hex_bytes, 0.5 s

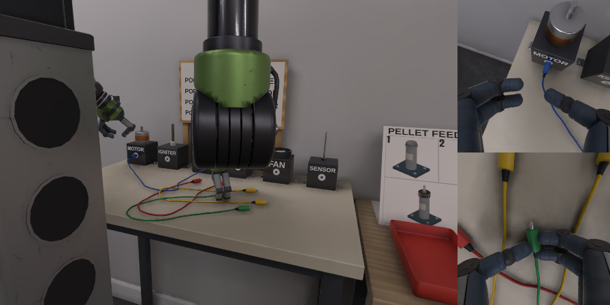R -17 313 775, 10 99 3, 25 0 -97, 4, tips 0 -11 126, 12 12 130, -12 10 129. L -403 185 1036, 1 85 53, 100 4 -8, 25, tips 0 22 130, 12 -21 130, -12 -21 130. Base. Camera 312, 0 22 97, 100 -2 0

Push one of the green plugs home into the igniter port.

8138017618907FD810FFF8007F780C800800800800800800800800800800800800CCD800800800800800800800800800800800800
